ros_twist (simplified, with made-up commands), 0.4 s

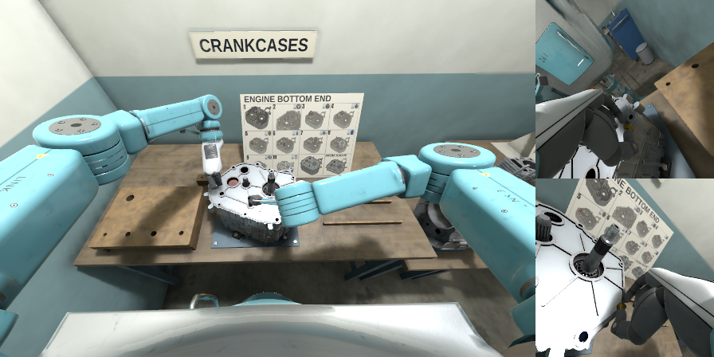R 378 -92 182, 0 0 -100, 88 -48 0, 7, tips 18 30 106, 18 62 108, 6 44 68. L 479 158 182, 0 1 -100, 98 19 0, 8, tips 18 -31 107, 18 -63 108, 7 -44 72. Base. Camera 124 -2 654, 61 -1 -79, -2 -100 0

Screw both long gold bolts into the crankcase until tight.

right_twist: {linear: {x: 0.006, y: 0.005, z: -0.002}, angular: {x: 0.00, y: 0.01, z: 1.84}}
right_gripper: {position: 0.008}
right_thumb: {thumb_x: 0.000, thumb_y: 0.000, thumb_z: 0.000}
right_index: {index_x: 0.001, index_y: 0.002, index_z: 0.001}
right_middle: {middle_x: 0.000, middle_y: 0.000, middle_z: 0.000}
left_twist: {linear: {x: 0.006, y: -0.002, z: -0.001}, angular: {x: 0.00, y: 0.00, z: 1.85}}
left_gripper: {position: 0.008}
left_thumb: {thumb_x: 0.000, thumb_y: 0.000, thumb_z: 0.000}
left_index: {index_x: 0.000, index_y: 0.000, index_z: 0.000}
left_middle: {middle_x: 0.000, middle_y: 0.000, middle_z: 0.002}
cmd_vel: {linear: {x: 0.000, y: 0.000}, angular: {z: 0.000}}
